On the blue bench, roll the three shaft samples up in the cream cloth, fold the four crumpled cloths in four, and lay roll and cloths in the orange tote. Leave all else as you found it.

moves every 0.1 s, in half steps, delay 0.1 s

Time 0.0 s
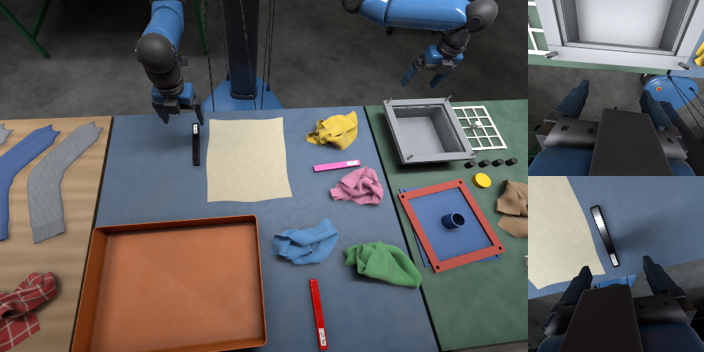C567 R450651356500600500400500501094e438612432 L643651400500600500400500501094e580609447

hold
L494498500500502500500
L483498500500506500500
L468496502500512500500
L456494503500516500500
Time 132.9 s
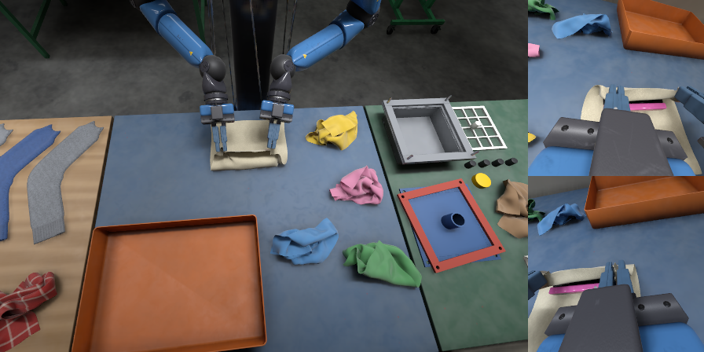C567 R478658335511550414401498486010e419615443 L515658339488550414401494510002e584616437

hold
R499500503 L501500502
R500502504 L500500504
R499502507 L500502506
R499504507 L499504509
R497506510 L500506511
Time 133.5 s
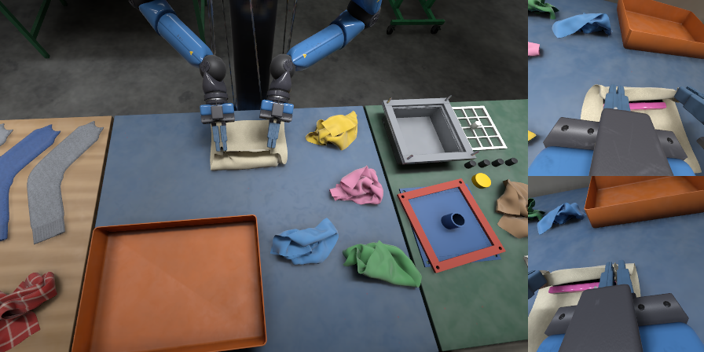C567 R478659336511550414401497486010e417615443 L515659339488550414401494510002e585615437

R497506514 L498506512
R497506514 L499508513
R499508513 L499508513
R499508513 L499508513
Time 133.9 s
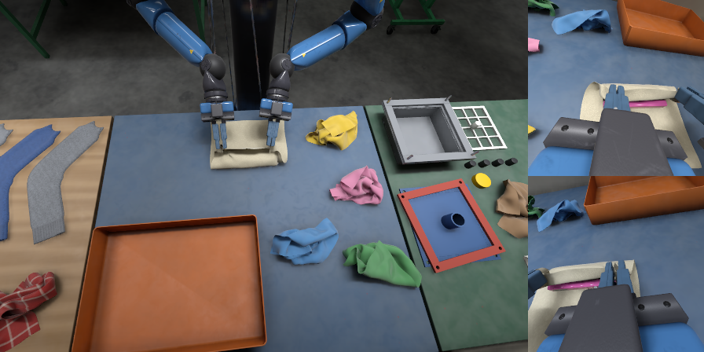C567 R478660338511550414401497486010e415614444 L515660342488550414401494510002e587615436

R498508512 L499508513
R498510512 L500510511
R498512512 L499512509
R497514510 L499514509
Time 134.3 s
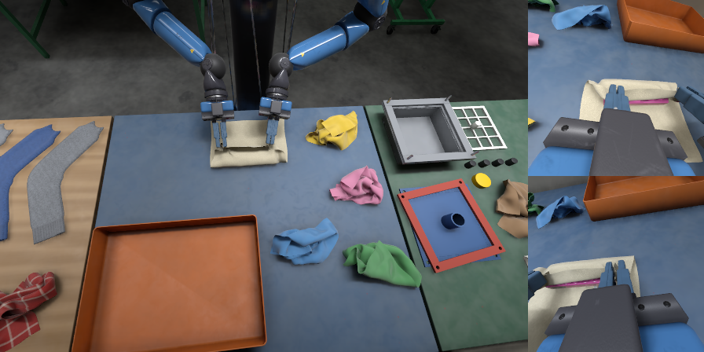C567 R477662341511550414401497486010e413614443 L514662344488550414401494510002e589615434

R499514507 L499512507
R498512505 L500510504
R500510504 L501508504
R499508503 L501504502
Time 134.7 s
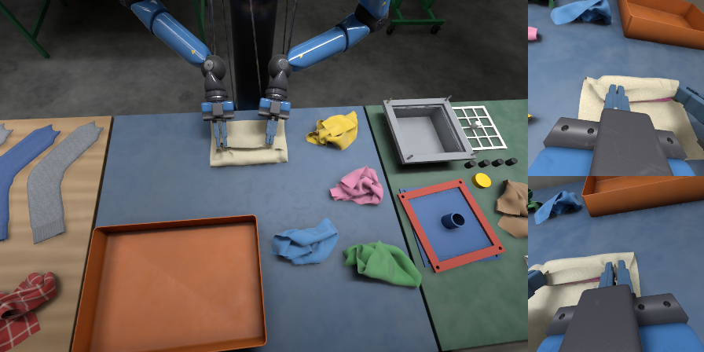C567 R477665342511550414401498486010e412613442 L514665346488550414401494510002e590615432

R499508503
hold
hold
hold
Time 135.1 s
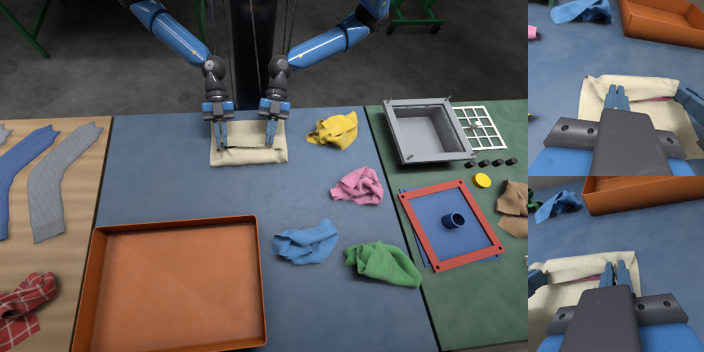C567 R477666343511549414401498486010e411613442 L514665346488550414401494510002e590615432

hold
hold
hold
R497498499
R499494498
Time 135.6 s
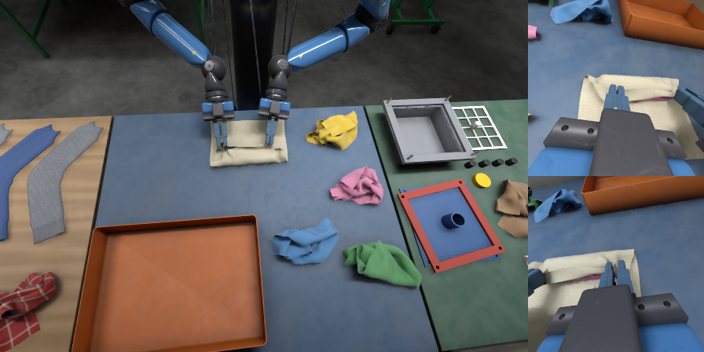C567 R477666343511550414401498486010e411613442 L514665346488550414401494510002e590615432

hold
R499498498
hold
hold
R500500500500500500512 L500502500500498500514
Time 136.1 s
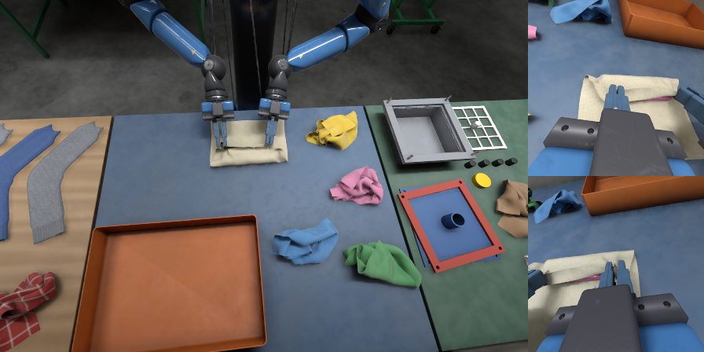C567 R477665343511550414401498486010e411613442 L514665346488550414401494510002e590615432

hold
hold
hold
hold
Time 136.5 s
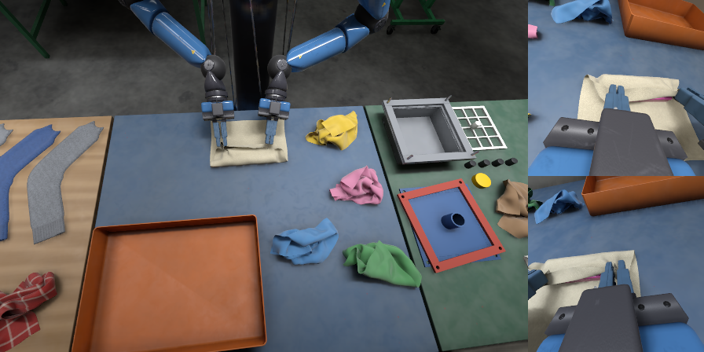C567 R477665343511550414401498486016e411613442 L514665346489550414401493509002e590615431

R500498500 L500498500
hold
hold
hold
R501500502503500501500 L499500503504502500500
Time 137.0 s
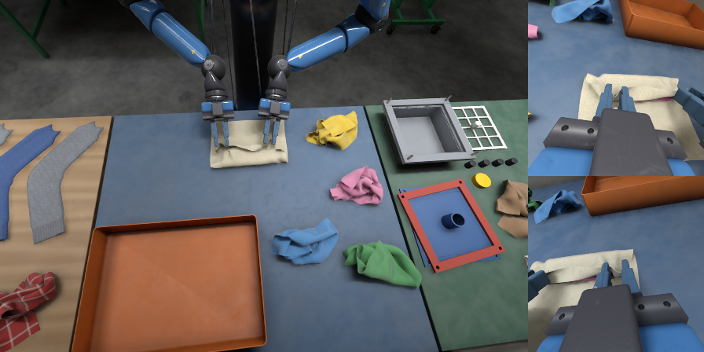C567 R477665343511550414401497486022e411613442 L514665346489550414401494509016e590615432

R500500504507500501503 L500498504507502501503
R500498504513500501500 L500498506512500502500
R499498507519500503504 L499498509518498501506
R497496510525500503500 L497496510524498501500
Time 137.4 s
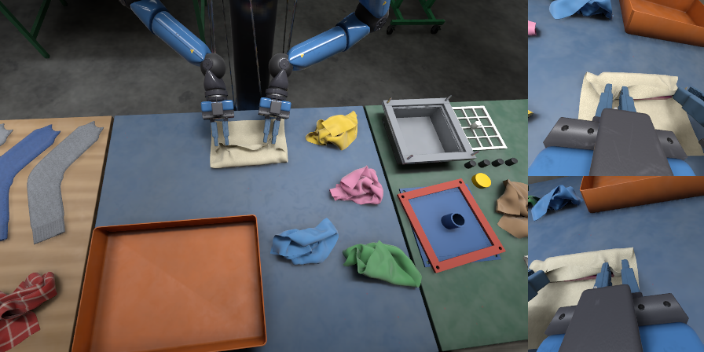C567 R477665344510556418401498486022e412613443 L514665347488556418401492509022e590615433

R497494510529500503506 L498492512527500504503
R497490510530500505500 L500488511529500503500
R499486509530500505500 L499486509529500503500
R500482506527500504500 L498484505527500504500
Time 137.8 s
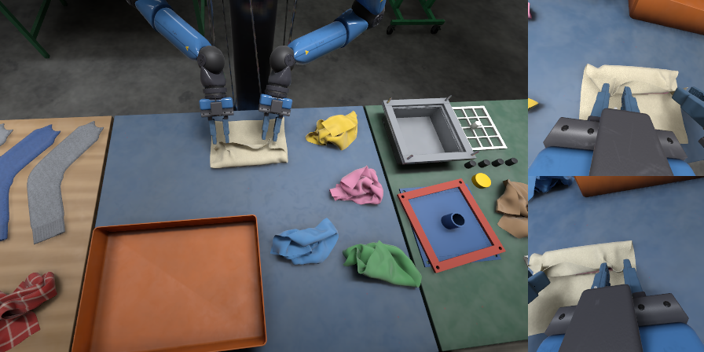C567 R476663346508573432401497485028e418615444 L514663350487572431401488507025e585615438

R501482504525500503500 L500482504527500504504
R501484502522500502500 L499484503523500504500
R499486503519500503503 L499488503516500502500
R499490503512500502500 L499492503512500502500
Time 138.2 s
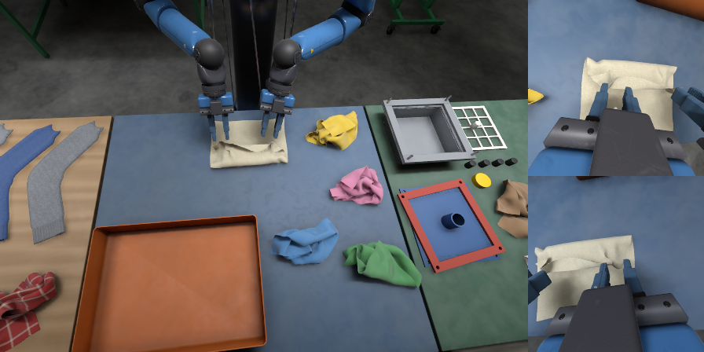C567 R476660347507583445401498485028e423617442 L514660351485582445401484505029e580617439

R501494502507500501500 L498492501509500501500
R500496500504500500500 L500496500
hold
hold
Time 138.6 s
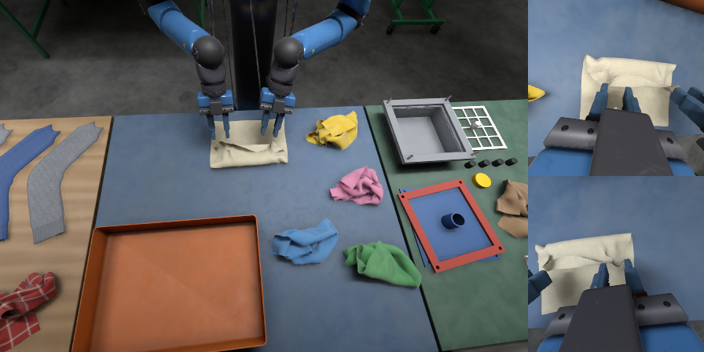C567 R476658347506587450401498484031e426618441 L514659351484585450401484504029e577618439

hold
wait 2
R499500498501496502500 L502500499502504499500
R501500497501492504500 L501500497501508497503
R502500495504486505500 L500500496502512495500
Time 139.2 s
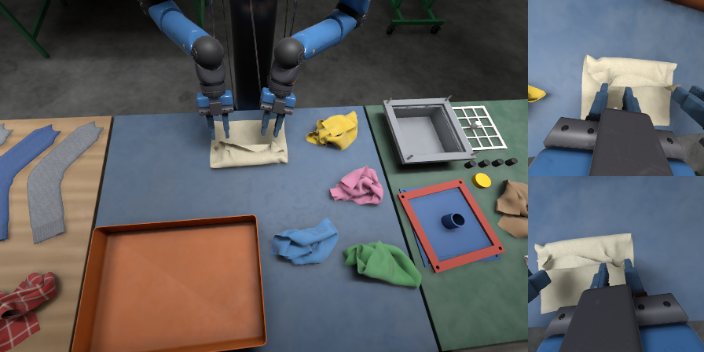C567 R476659347507587451402498482031e426619441 L514659351484586451401484505029e577618439

R503500492504482505503 L500500494504518494504
R504500490505474507500 L503500490505524491500
R504500490508468510504 L502500488506530489500
R504500488509468512500 L502500488508532488500
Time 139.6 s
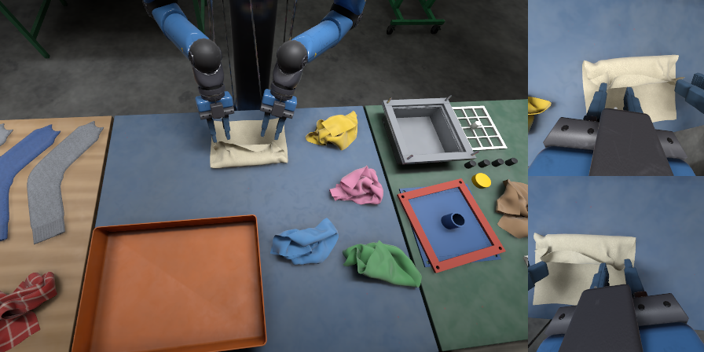C567 R477659345510589456406494466031e430620439 L514659349481588456403489520033e573619439

R506500487508468510506 L502500488508532488504
R506500487508466510500 L504500490506532489500
R504500488508466510500 L504500490506530489500
R504500488508468510500 L504500490508530488500
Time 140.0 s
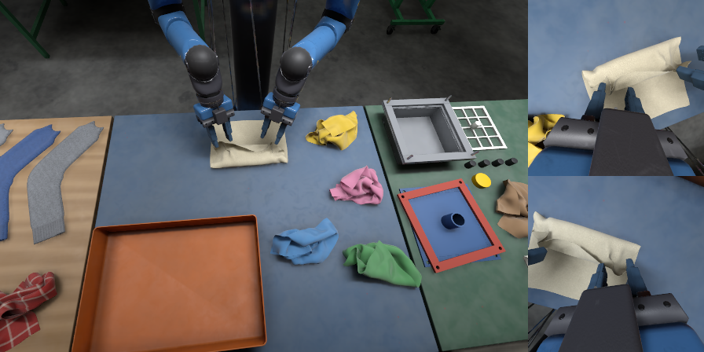C567 R478659342514592464419490443037e435622434 L515659347480592466410496543037e566621435

R503500490508468510503 L503500490508532488503
R502500488509466512500 L502500488506532489500
R504500488509466512500 L504500488506532487500
R504500488508468510500 L504500490507530486500
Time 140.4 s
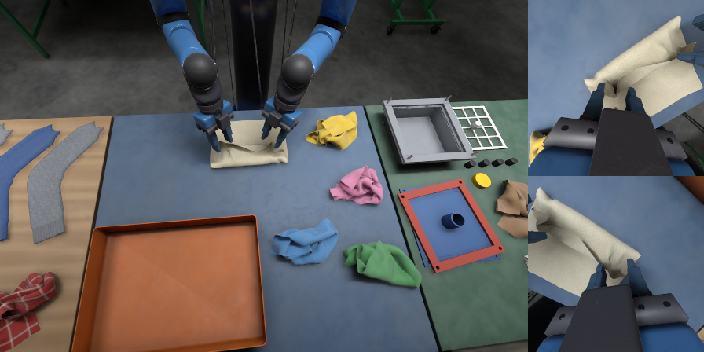C567 R479659340514596474437489424040e440623427 L515659344481595476423501563040e561623429

R504500488508468510504 L504500490508530488504
R502500488508468510500 L504498490506532489500
R502500488506468510500 L506500489506532489500
R502498488506466510500 L506500489508530488500
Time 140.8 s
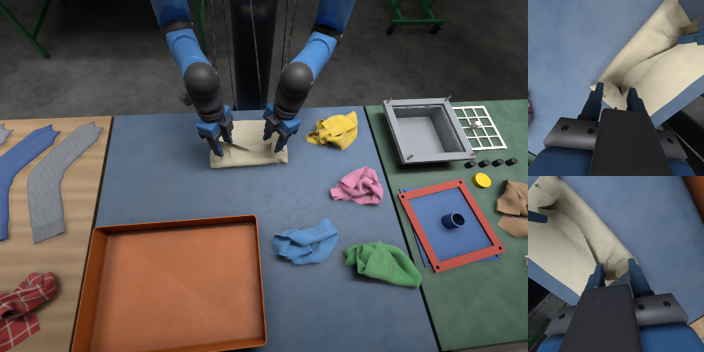C567 R480659337512598484461490408044e444625417 L517659342486598486443503582044e556624420

R502498488508466510503 L506498489508530488503
R502500488508468510500 L506498489506532489500
R502500488509468512500 L504500488506532489500
R503500486509468512500 L504500488506530489500
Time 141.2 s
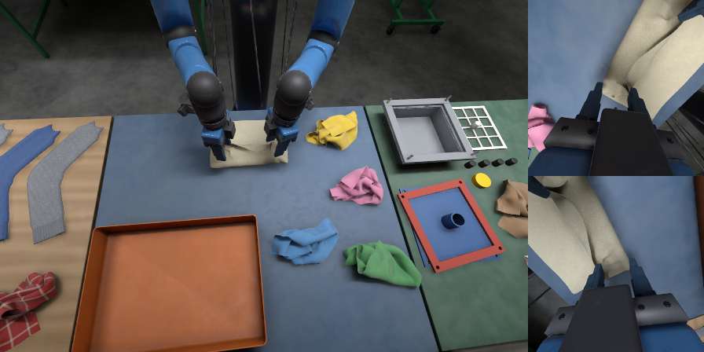C567 R480659335508599492483493402047e446625411 L518659339491599493462503592047e554625414

R504502483508468510503 L504502483506530489503
R509506479507468508500 L499508477506528489500
R516510474506472509500 L493512471506524489500
R523518471502484506500 L487520467504514494500
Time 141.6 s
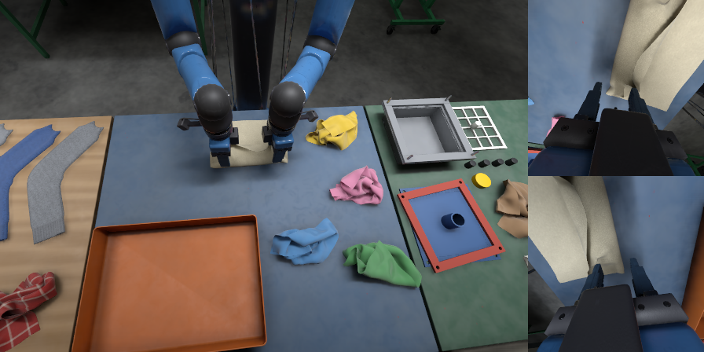C567 R482660330501600499510499401050e451623401 L518661334500600500485500599050e549624404

R526526473 L485526467
R519530482500500500500 L489528478
R510530492 L494528491498500501500
R504524499 L497522499
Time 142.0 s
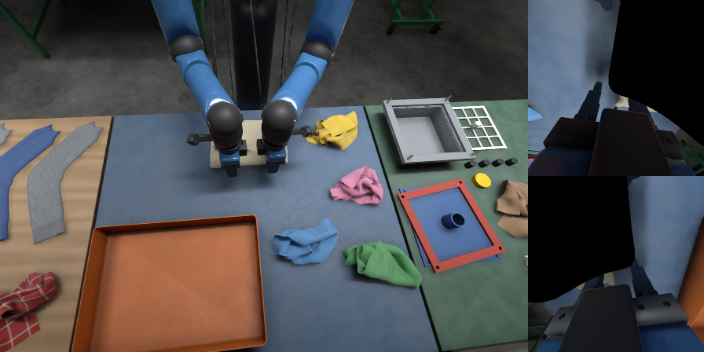C567 R486666326500600500512500401050e453623397 L515666329500600501487499599050e547624400

R501514502 L501514502
R500506504 L500508504
R499502507 L499502507
R498500512 L499500513
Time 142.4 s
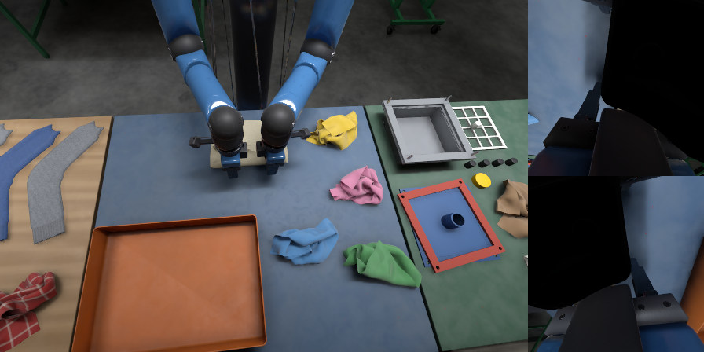C567 R486669326500600500512500401050e453623398 L515669330500600500487500599050e548624401

R497500519 L499500518
R497500525 L497498525
R497498529 L495498530
R495498530 L496500532
